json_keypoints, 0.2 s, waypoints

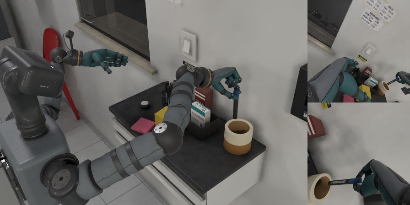R 680 -179 235, 45 -52 -73, 89 34 30, 6, tips 15 30 125, 16 57 125, 7 45 63, -10 43 56, -22 42 51. L 455 225 268, 41 -85 -33, -89 -45 5, 96, tips 15 12 123, 21 -106 124, 4 -106 125, -13 -107 122, -28 -104 102. Camera -57 -775 862, 45 68 -58, 80 -59 -7
{"right": {"points": [626.5, -116.2, 321.8, 668.8, -183.0, 230.7, 692.0, -174.0, 238.6], "thumb": [15.1, 29.9, 124.6], "index": [15.9, 56.9, 125.4], "middle": [6.5, 44.9, 63.3], "ring": [-9.6, 42.6, 55.9], "little": [-22.0, 42.0, 50.6]}, "left": {"points": [405.6, 326.5, 308.3, 403.2, 198.5, 271.4, 506.6, 250.7, 265.5], "thumb": [15.0, 12.0, 123.1], "index": [21.1, -105.6, 124.2], "middle": [4.0, -106.2, 125.3], "ring": [-12.6, -106.9, 121.5], "little": [-28.1, -104.4, 102.2]}}

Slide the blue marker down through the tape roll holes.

{"right": {"points": [630.4, -131.4, 310.0, 674.2, -198.2, 220.0, 692.1, -191.7, 226.0], "thumb": [15.6, 39.3, 121.8], "index": [16.9, 48.6, 122.7], "middle": [6.5, 44.9, 63.1], "ring": [-9.7, 42.8, 55.8], "little": [-21.6, 41.6, 51.1]}, "left": {"points": [405.5, 326.3, 308.4, 403.1, 198.3, 271.4, 506.5, 250.6, 265.7]}}
